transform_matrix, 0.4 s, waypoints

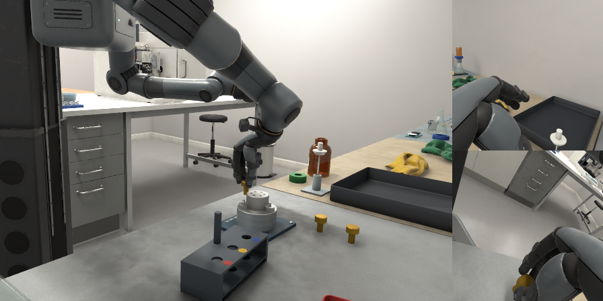R 429 -66 69, -1 0 -100, -42 91 0, 18, tips 17 30 123, 25 63 125, 6 65 125, -14 42 57. L 541 152 216, 43 -64 -64, -90 -29 -32, 96, tips 17 13 122, 29 -106 123, 6 -107 125, -18 -107 121. Base. Camera 342 -971 337, 4 98 -21, 100 -3 4
right matrix: -0.907 -0.421 -0.010 0.429 -0.421 0.907 -0.002 -0.066 0.010 0.002 -1.000 0.069; gripper: 0.018; thumb: 0.017 0.030 0.123; index: 0.025 0.063 0.125; middle: 0.006 0.065 0.125; ring: -0.014 0.042 0.057
left matrix: -0.026 -0.902 0.432 0.541 -0.714 -0.286 -0.639 0.152 0.700 -0.325 -0.636 0.216; gripper: 0.096; thumb: 0.017 0.013 0.122; index: 0.029 -0.106 0.123; middle: 0.006 -0.107 0.125; ring: -0.018 -0.107 0.121
base: 0.000 0.000 0.000

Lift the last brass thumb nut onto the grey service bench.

right matrix: -0.905 -0.426 -0.002 0.429 -0.426 0.905 0.000 -0.066 0.002 0.001 -1.000 0.038; gripper: 0.003; thumb: 0.017 0.032 0.123; index: 0.025 0.063 0.124; middle: 0.006 0.062 0.124; ring: -0.014 0.041 0.061
base: 0.000 0.000 0.001
